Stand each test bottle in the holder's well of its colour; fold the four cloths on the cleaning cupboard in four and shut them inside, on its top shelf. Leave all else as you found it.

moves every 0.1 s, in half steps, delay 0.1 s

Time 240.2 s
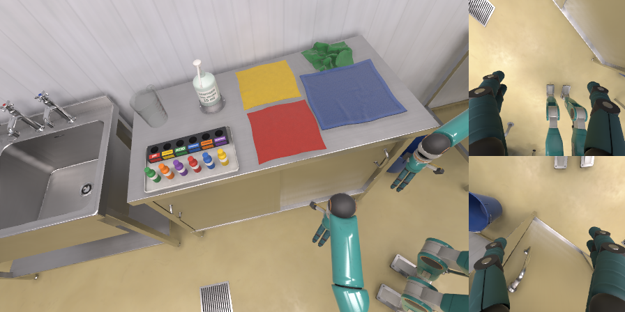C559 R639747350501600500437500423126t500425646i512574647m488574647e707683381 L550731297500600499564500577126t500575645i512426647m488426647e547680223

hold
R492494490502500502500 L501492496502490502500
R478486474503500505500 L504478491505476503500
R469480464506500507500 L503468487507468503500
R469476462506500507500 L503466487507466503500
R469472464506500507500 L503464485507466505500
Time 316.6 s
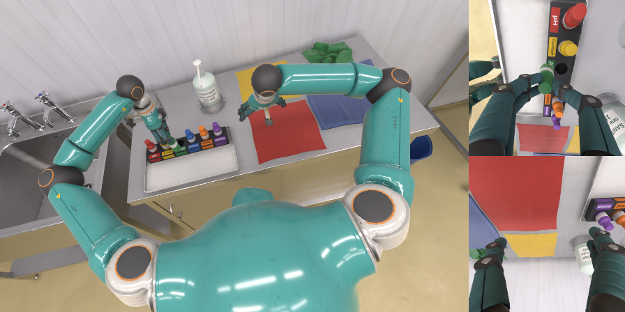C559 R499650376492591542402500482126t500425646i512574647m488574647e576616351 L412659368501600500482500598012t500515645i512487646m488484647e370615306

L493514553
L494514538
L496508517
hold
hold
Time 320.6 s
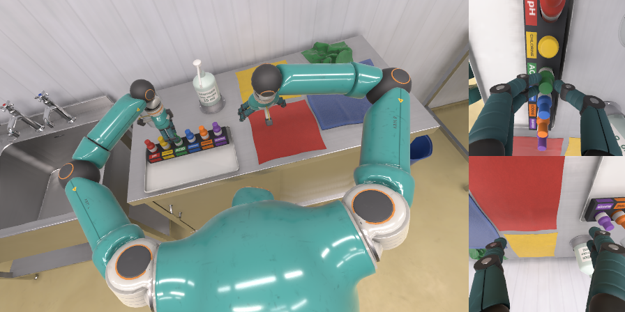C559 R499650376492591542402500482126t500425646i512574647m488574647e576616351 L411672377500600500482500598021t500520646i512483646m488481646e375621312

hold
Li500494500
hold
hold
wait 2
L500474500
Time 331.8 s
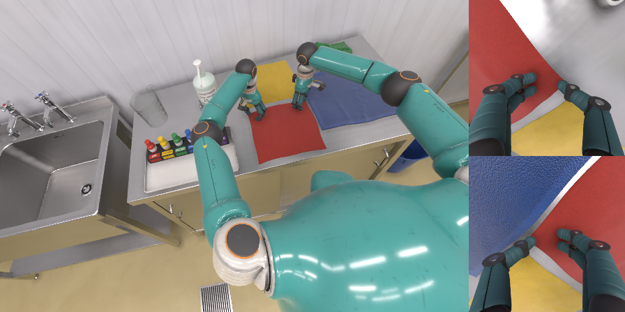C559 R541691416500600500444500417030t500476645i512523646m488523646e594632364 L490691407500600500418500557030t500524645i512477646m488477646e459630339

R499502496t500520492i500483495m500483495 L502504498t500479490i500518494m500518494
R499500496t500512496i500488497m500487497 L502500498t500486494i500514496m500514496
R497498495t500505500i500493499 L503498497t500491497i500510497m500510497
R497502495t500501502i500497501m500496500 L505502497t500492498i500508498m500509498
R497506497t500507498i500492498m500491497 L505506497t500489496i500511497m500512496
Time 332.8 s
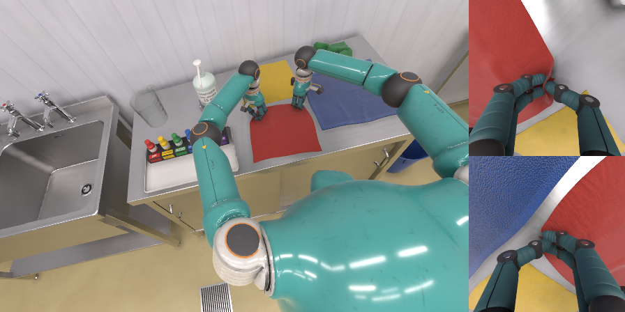C559 R539692413500600500443500418000t500499639i512501642m488502642e595633364 L492692406500600500418500557000t500506640i512491644m488491644e458630339

Rt500513493i500490495m500489495 Lt500485493
R500508498 L502508498i500514494
R500506500m500489495 Lt500484492
L502506500m500515494
R500506500
L500506500i500514494
R500504500m500488494 Lm500515493
Rt500513492i500489495 L500506500
hold
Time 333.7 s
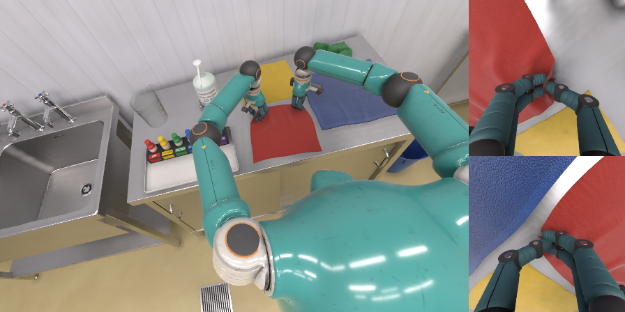C559 R538692413500600500444500417000t500499640i512500643m488502643e595633364 L493691405500600500418500557000t500506641i512492644m488491645e458630339

hold
R502500498500498500500t500514492 L500500498500502500500
R501494496500496500500 L501494496500506500500
R501488496500494500500 L501488496500506500500t500483491i500515493
R501484496500494500500m500487494 L501484496500506500500
R501484496498494498500i500489494m500486493 L501486496500506500500m500516493
R501486496498494498500m500486493 L501488496498506500500
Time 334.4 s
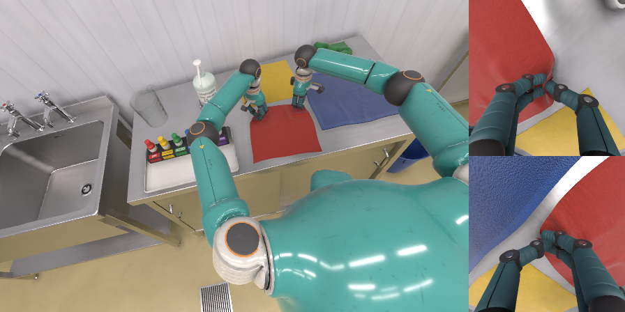C559 R539689412500600500447500415000t500501640i512500643m488502644e596632364 L493689404500600500420500560000t500506642i512492645m488491645e456629339

R499490496500496500500 L501490496498504500500
Rt500513492 Lm500517492
hold
R500500500 L500500500
Rt500508495i500494496m500491495
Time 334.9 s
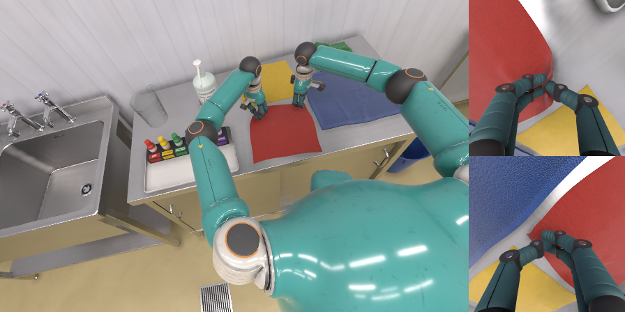C559 R539687411500600500449500414000t500501640i512500643m488502644e597631364 L493687404500600500422500562000t500506642i512492645m488491645e456628339

R500500502500502500500t500492501i500508501m500506500
R501500504500504500500t500478505i500518504m500518503
R501500504t500476505i500519504m500522503
R501500504500502500500t500478505i500520504m500517503
R503500503500504500500m500509501
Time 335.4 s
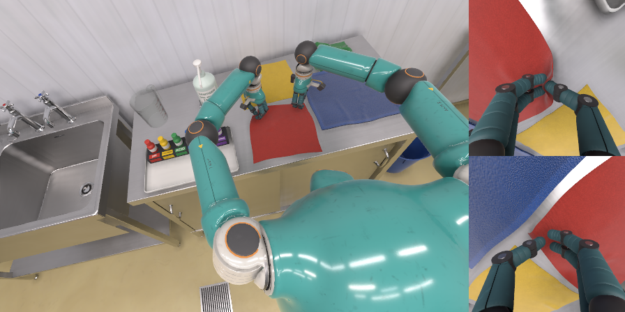C559 R539686412500600500448500415013t500484644i512513646m488516646e596630364 L493687404500600500422500562000t500506642i512492645m488491645e456628339

Rt500496500
R503500503500502500500t500499500i500503500
R501502504500504500500
R501500504t500501501i500500499
R501500504500502500500
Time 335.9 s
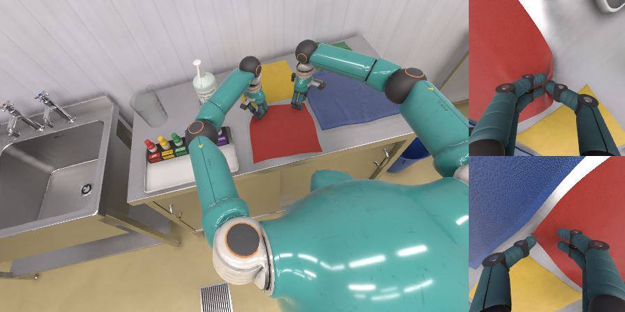C559 R539686413500600500445500417033t500474645i512524647m488524647e596630364 L493687404500600500422500562000t500506642i512492645m488491645e456628339

R501500504500504500500
R500500502
hold
hold
R500510500
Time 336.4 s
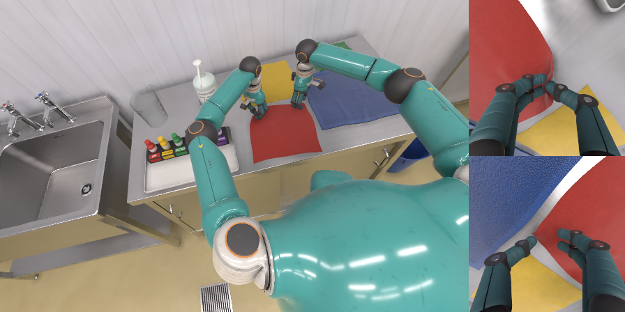C559 R539686413500600500443500418032t500475646i512524646m488524647e596630364 L493687404500600499422500562000t500506642i512492645m488491645e456628339

R500518500
R502522500
R500520500
R500512500
R500504500
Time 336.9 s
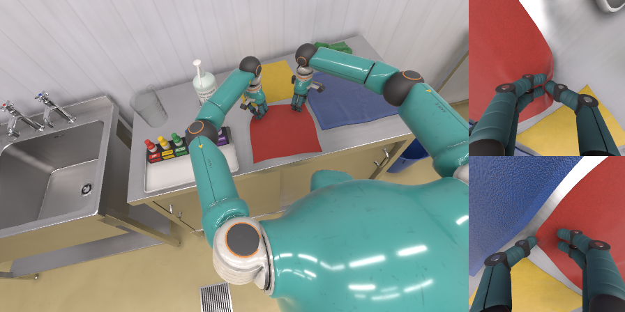C559 R539690413500600500443500418032t500475646i512524646m488524647e596632364 L493687404500600499422500562000t500506642i512492645m488491645e456628339

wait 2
R500502500
R500504500
R500506500
R500508500
hold
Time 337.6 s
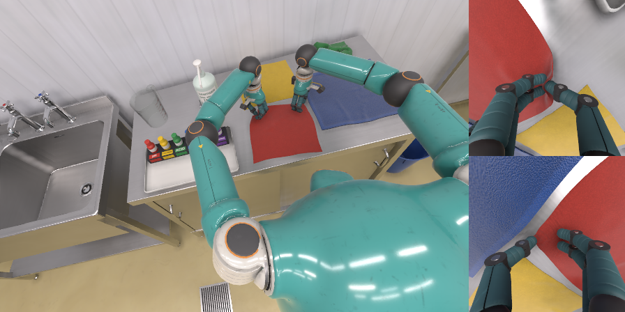C559 R540691413500600500443500418032t500475646i512524646m488524647e596633364 L493687404500600500422500562000t500506642i512492645m488491645e456628339

Rt500499500
R500508500m500499500
hold
R500506498t500503499i500499500m500498499
R499506496t500508498i500495499m500494499
R497506497t500516495i500489497m500489497
R497504495t500523491i500483495m500483495
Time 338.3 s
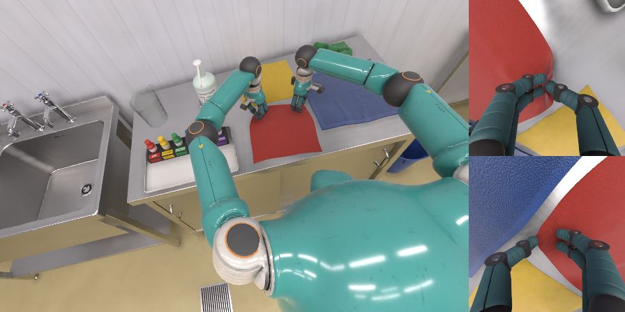C559 R539691413500600500443500418024t500480644i512521645m488521646e596633364 L493687404500600499422500562000t500506642i512492645m488491645e456628339

R497504495t500522490i500483494m500482494
R499502496t500515494i500487496
R497502497t500509497i500490497m500490497
R497504495t500507498i500492498m500491497
R497506495t500507497i500492498m500490497
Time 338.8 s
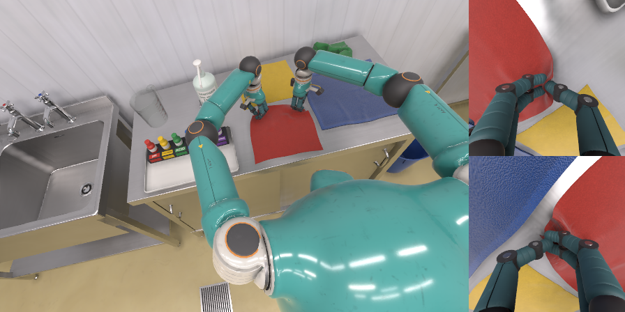C559 R538692412500600500443500418000t500501637i512504641m488506642e596633364 L493687404500600500422500562000t500506642i512492645m488491645e456628339

R497508495t500509496i500492497m500489496
R497508495i500491497
R497508495t500510496m500490496
R497508495t500510495m500490496
R497508495t500511495i500491497m500489496
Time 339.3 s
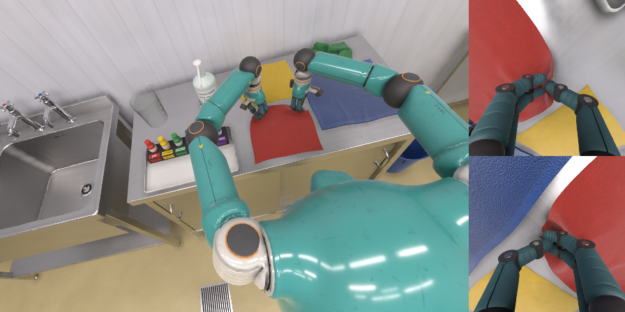C559 R538692411500600501443501418000t500501639i512502642m488503642e596634364 L493687404500600499422500562000t500506642i512492645m488491645e456628339

Rt500511494i500491496
Rt500512494
R500506498i500490495m500489495
hold
Rt500512493m500488495
R500504498t500513493
hold
Ri500489495
Rt500513492m500487494
hold
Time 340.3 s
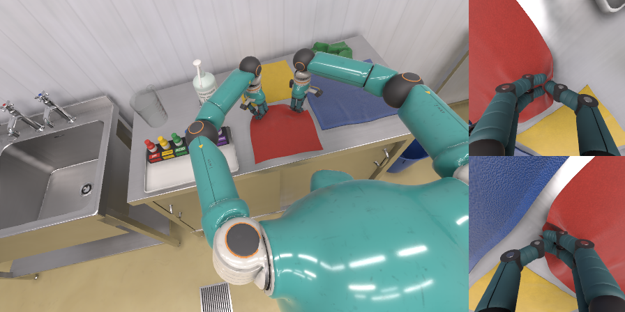C559 R537691410500600501443500418000t500502640i512502643m488502643e596634364 L493687404500600499422500562000t500506642i512492645m488491645e456628339

Ri500488494
R502506502t500511494i500490496m500489495
R503506505t500500499i500499500m500498499
R506506507t500488504i500509502m500508502
R506508509t500483505i500512503m500511503
R508508510t500482506i500514503m500513503
R508508508t500484504i500513503m500513503
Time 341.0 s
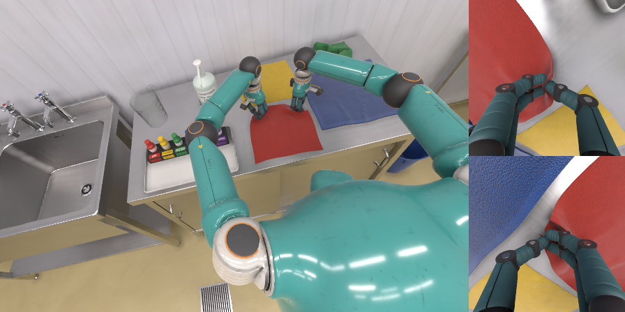C559 R538691412500600500443500418000t500491643i512508644m488508645e596633364 L493687404500600500422500562000t500506642i512492645m488491645e456628339

R506510507t500485503i500514503m500514502
R506510509t500485502i500513502m500513502
R506510509t500488502i500515502m500514502
R506510507t500492501i500513502m500511502
R506508507t500493500i500513501m500512501
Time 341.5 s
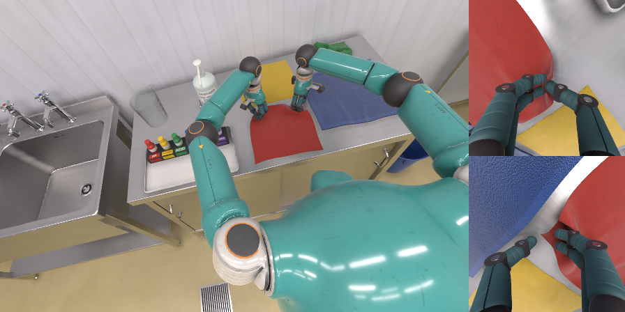C559 R540691414500600500443500418030t500474646i512522646m488522646e595633364 L493687403500600499422500562000t500506642i512492645m488491645e456628339

R508506508i500510501
R506504507t500495500i500511501m500510501
R506508507t500502499i500508501
R506510507t500502500i500508501m500508501
R506512509i500505501m500505500
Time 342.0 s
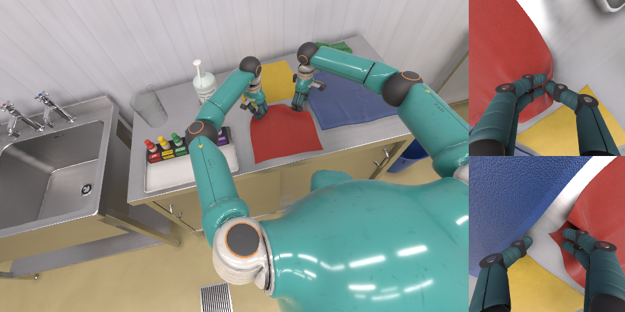C559 R541691416499600500443500418047t500469646i512533647m488532647e595632364 L493687404500600500422500562000t500506642i512492645m488491645e456628339

R506512509500500498500t500498500i500506501m500506500
R506512509t500498500i500503501m500504500
R506510507i500501501m500501500
R505508505i500498501m500498500
Ri500495500m500496500
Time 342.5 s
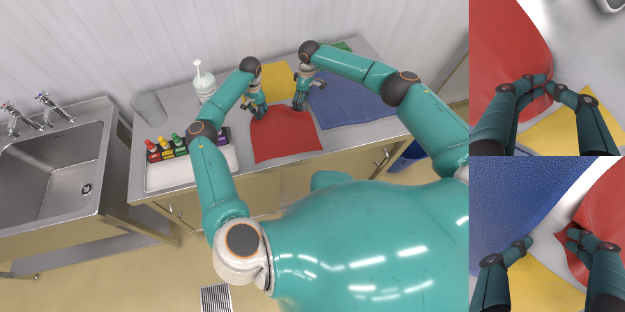C559 R542691417499600499443499418053t500469646i512539647m488538647e594632364 L493687403500600499422500562000t500506642i512492645m488491645e456628339

R503506503i500494500m500495500
Ri500492500m500495500
Ri500493500m500495500
Ri500493500m500496500
Rm500496500
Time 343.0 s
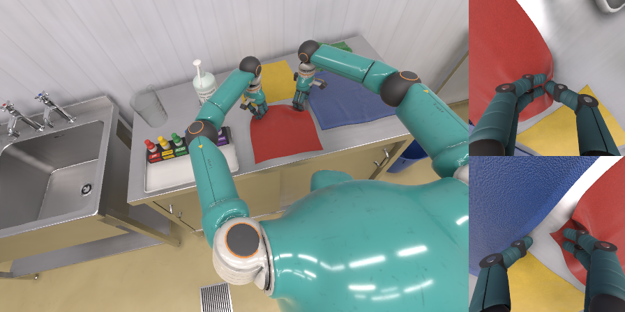C559 R542691418500600499443499418047t500469646i512532646m488532646e594632364 L493687404500600500422500562000t500506642i512492645m488491645e456628339

Ri500496501
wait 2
Rt500499500i500500501
Ri500502501m500501501
R502508502
Ri500503500m500502500
Ri500503500m500502500
Ri500504500
Rm500503501
Ri500504501
Rt500502500i500501501m500500501
R502508502t500504499i500498500m500498500
Rt500501500i500499500m500499500
R505508503t500503500i500498500m500498500
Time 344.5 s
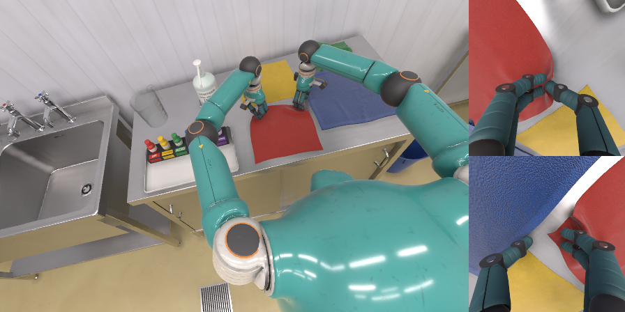C559 R542691418500600499443499418043t500470645i512530646m488530647e594632364 L493687403500600500422500562000t500506642i512492645m488491645e456628339

R505508505t500508498i500493499m500493499
R505508505t500505500i500496500m500495500
R503508505t500504500i500496500
R505506505t500502501i500497501m500497501
R505506505t500503501m500497501
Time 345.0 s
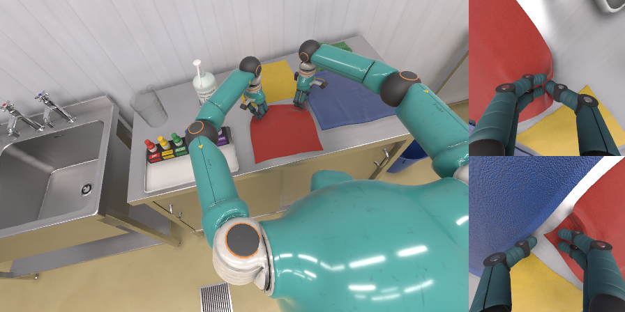C559 R543691418500600499443499418032t500476645i512525646m488525646e594632364 L493687404500600500422500562000t500506642i512492645m488491645e456628339

Rt500504500i500497501m500497501
R503508505t500504500i500496501m500496501
R503508505t500504500m500496501
R505508505t500504500i500496500m500496500
Rt500505500i500496500m500495500
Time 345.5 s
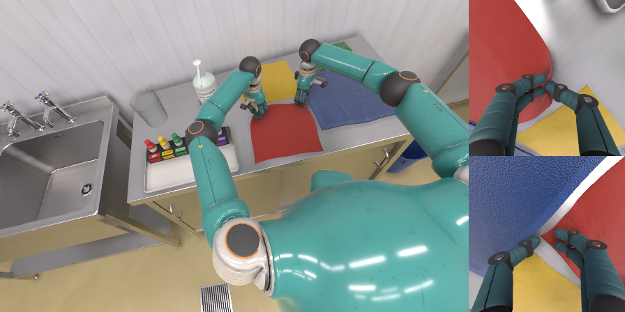C559 R543691419500600499443499418021t500481645i512520646m488519647e593632364 L493687403500600500422500562000t500506642i512492645m488491645e456628339

R505508505t500505500i500496500m500495500
R505506505t500505500i500496500
Rt500505500i500497501m500496501
R505506503t500505500i500497501m500496501
R505508505t500505500i500496500m500496500
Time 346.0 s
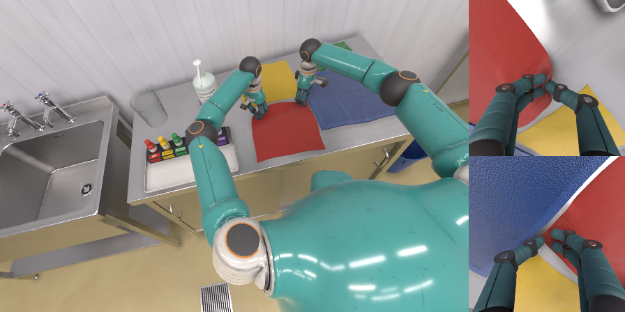C559 R544691420500600500443500418008t500489645i512514646m488513646e593632364 L493687404500600500422500562000t500506642i512492645m488491645e456628339

Rt500505500i500496500m500495500
Rt500505500i500496500m500495500
R505508503t500505500i500496500m500495500
Rt500505500i500496500m500501500
Ri500496500
Ri500495500
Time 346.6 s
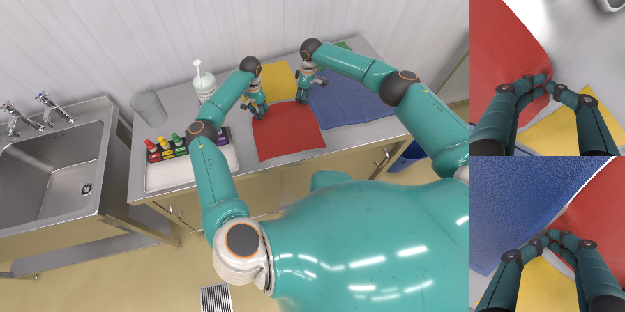C559 R544691420499600500443500418000t500496646i512509647m488511647e593632364 L493687404500600500422500562000t500506642i512492645m488491645e456628339

Rt500504498i500497499m500496499
Rt500514492i500490495m500488495
Rt500522486i500483491m500481492
Rt500524484i500480490m500482491
hold
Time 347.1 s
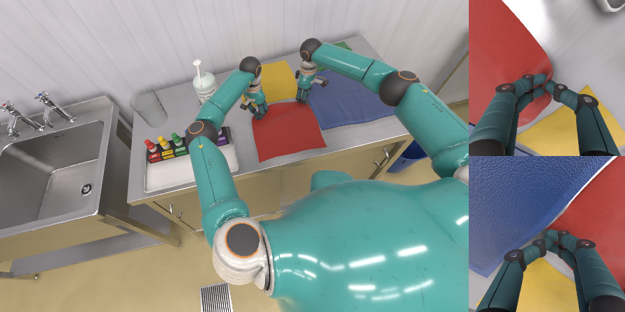C559 R544691420500600500443500418000t500504642i512504644m488505645e593632364 L493687404500600499422500562000t500506642i512492645m488491645e456628339

Rt500517488
hold
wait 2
R500494500500498500500m500486493
R500490498500496500500t500509493i500491495m500491495
R500486498500496500500t500492500i500504500m500503500
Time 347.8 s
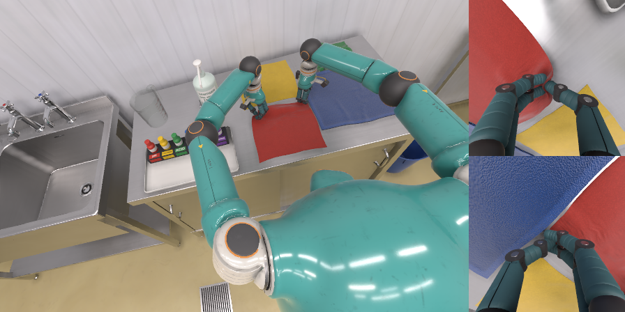C559 R545691420500600500444500417000t500505642i512503644m488504644e593632364 L493687404500600500422500562000t500506642i512492645m488491645e456628339

R500488498500496500500t500487503i500505502m500504502
R500492498500490500500t500481504i500514503m500513503
R499496496500484500500t500476505i500522503m500521503
R499496496500480500500t500474502i500526501m500523501
R499496496500478500500t500478500i500519500m500519500
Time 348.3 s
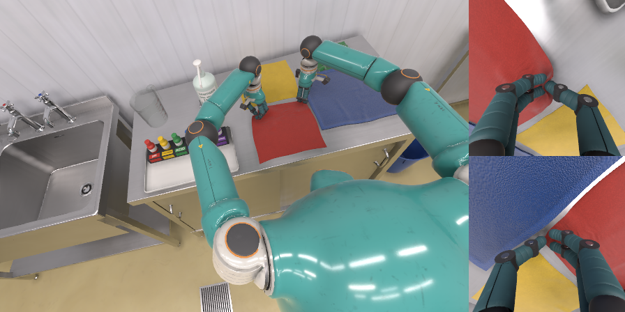C559 R544688420500600500451500413011t500487645i512515646m488515647e594630364 L493687404500600500422500562000t500506642i512492645m488491645e456628339

R499498494500478500500t500486500
R499498494500478500500
R499500494500478500500
R499498494500478500500
R498498492500476500500
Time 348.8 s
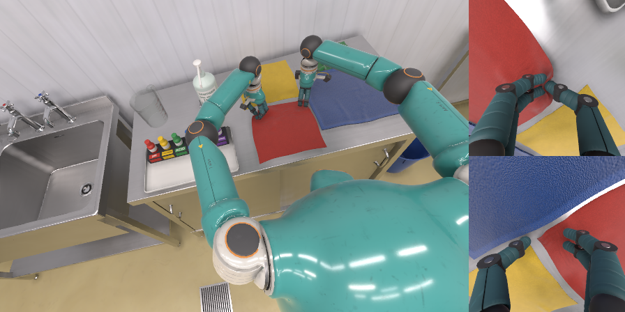C559 R544687418500600500470500405051t500465646i512534647m488534647e595630364 L493687404500600500422500562000t500506642i512492645m488491645e456628339

R498498492500476500500
R498500492500478500500
R498500490500478500500
R498500490500478500500
R496500491500478500500
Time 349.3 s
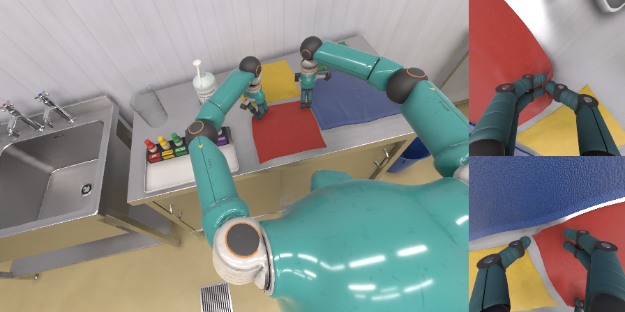C559 R544687416500600500491500400052t500465646i512534647m488534647e597630364 L493687404500600499422500562000t500506642i512492645m488491645e456628339

R496500491500478500500
R498500490500476500500
R498500490500476500500
R498500490500480500500
R498500492500488500500
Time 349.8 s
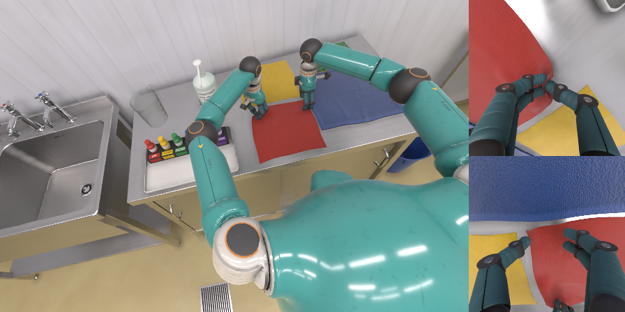C559 R543686414500600501513501401052t500465646i512534647m488534647e599631364 L493687404500600499422500562000t500506642i512492645m488491645e456628339

hold
hold
hold
hold
R498506500498500498500
R496514499
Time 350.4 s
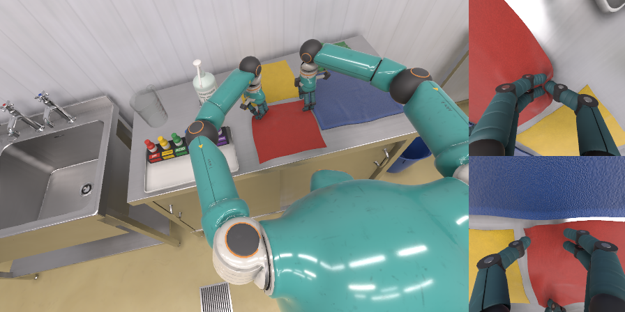C559 R543686413500600500518501402052t500465646i512534647m488534647e600631364 L493687404500600499422500562000t500506642i512492645m488491645e456628339

R494518499
R496516501
R498510500
hold
hold
